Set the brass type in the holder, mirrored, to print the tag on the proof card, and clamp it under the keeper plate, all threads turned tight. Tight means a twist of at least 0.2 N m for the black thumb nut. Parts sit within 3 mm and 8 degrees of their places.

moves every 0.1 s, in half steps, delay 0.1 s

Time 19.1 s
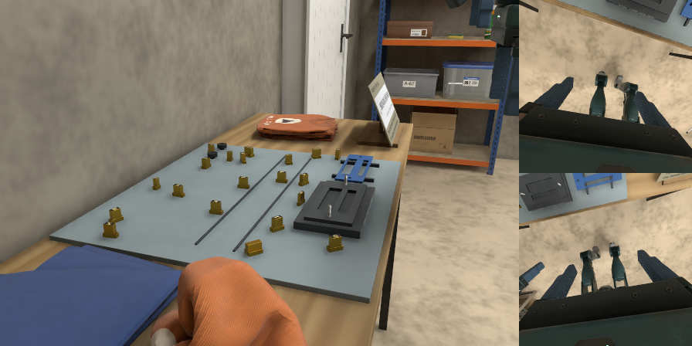C520 R601508472500600500532500595110e646471529 L584531407500600500531501595110e591475333

hold
B503501500
B511502499
B522505498
B533507497
B543509497
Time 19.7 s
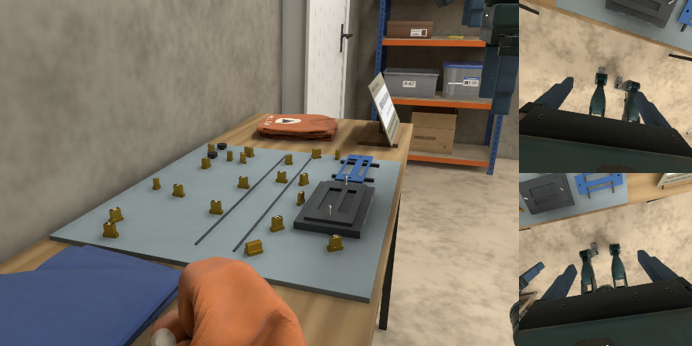C520 R596507473500600500532500595110e642471530 L579531408499600500531501595110e587475333

B552511496
B559513495
B563514495
B566514495
B568514494
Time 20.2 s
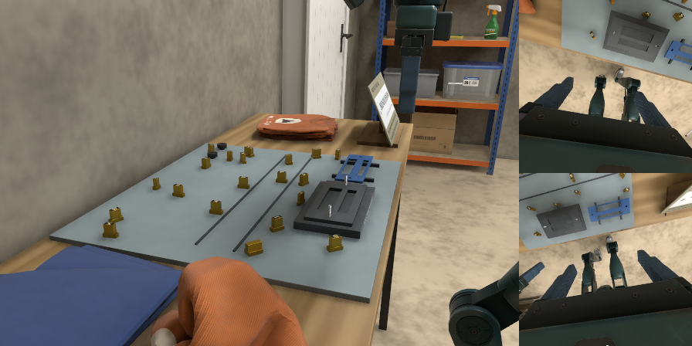C520 R567508478500600500533500594110e616471533 L549531412500600500532501595110e558475338

B568514494
B565514495
B561513495
B554511495
B547510496
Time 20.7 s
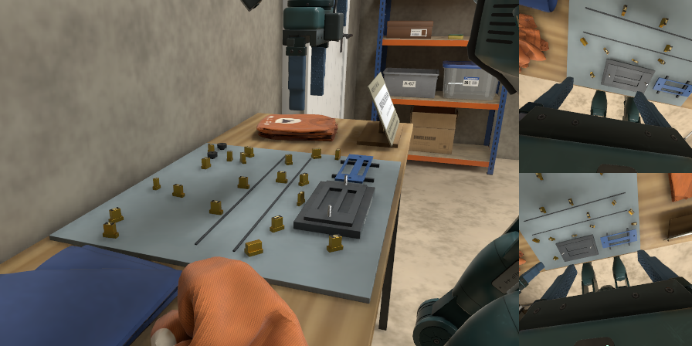C520 R534508484500600500535500594110e583471538 L514531419500600500534500594110e521475344

B537508497
B528506498
B516504499
hold
hold
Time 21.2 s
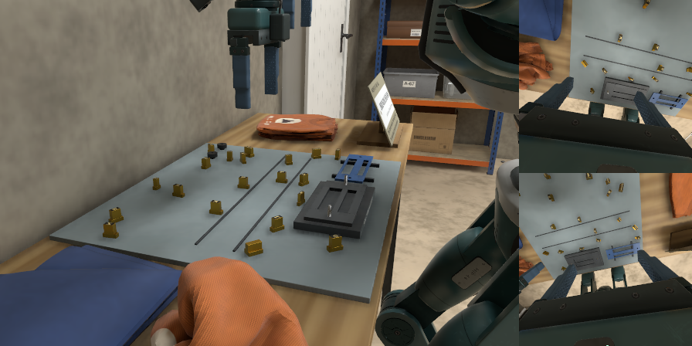C520 R518508487500600500536500593110e566471541 L498531422500600499535501594110e502475348

hold
hold
hold
hold
hold
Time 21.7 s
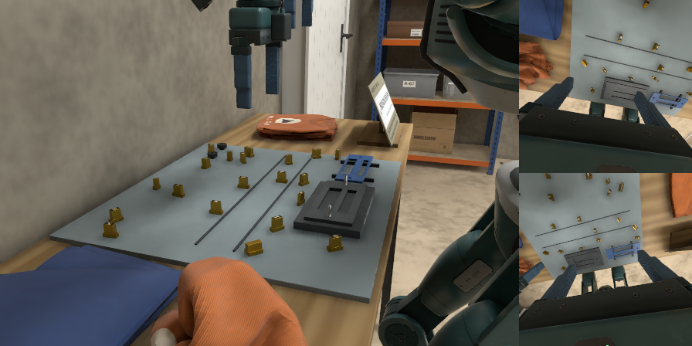C520 R519508486500600500536500593110e566471541 L499531422500600500535501594110e503475347

E499503
E494517
E488533
E485539
hold
hold
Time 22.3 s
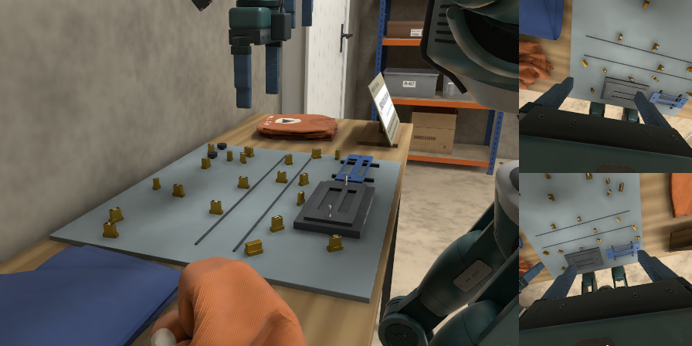C520 R519508487500600500536500593110e566471541 L499531422500600500535501594110e502475347

hold
hold
hold
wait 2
R496502525500514500460 L509502490500476500460
R493510551500530500460 L518506480500450500460
